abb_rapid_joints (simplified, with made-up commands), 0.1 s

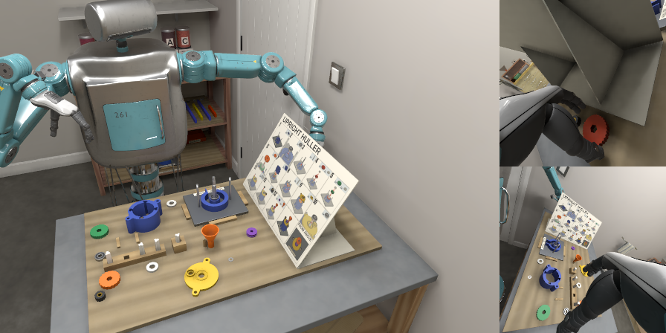R joints 63 34 -12 129 89 -115 12, 370 -180 359, 0 0 -100, 50 87 0, 96, tips 15 -12 123, 21 106 124, 4 106 125. L joints 75 88 -108 66 156 -42 -88, 369 615 53, 0 -1 -100, -90 44 0, 76, tips 15 -1 125, 24 -92 125, 6 -92 125. Torso joints 324. Base. Camera 1422 11 881, -79 27 -55, 31 95 1
T_ROB_R: MoveAbsJ [63.3,33.9,-12.1,129.0,89.0,-115.1,12.3], v10, fine, tool0;
T_ROB_R: g_MoveTo 96.0;
T_ROB_R: Set_thumb [15.0,-12.0,123.1];
T_ROB_R: Set_index [21.2,105.6,124.3];
T_ROB_R: Set_middle [4.1,106.3,125.3];
T_ROB_L: MoveAbsJ [74.8,88.3,-107.5,65.6,155.8,-41.8,-87.7], v10, fine, tool0;
T_ROB_L: g_MoveTo 75.7;
T_ROB_L: Set_thumb [14.9,-1.5,124.6];
T_ROB_L: Set_index [23.6,-92.0,125.3];
T_ROB_L: Set_middle [6.4,-92.3,125.0];
Set_torso [323.9];
Set_base [0.0,0.0,0.0];

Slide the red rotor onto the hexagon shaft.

T_ROB_L: MoveAbsJ [74.0,87.7,-107.8,64.9,157.4,-41.5,-89.0], v40, fine, tool0;
T_ROB_L: g_MoveTo 70.1;
T_ROB_L: Set_thumb [14.9,-5.5,124.6];
T_ROB_L: Set_index [23.6,-87.0,125.3];
T_ROB_L: Set_middle [6.4,-87.3,125.0];
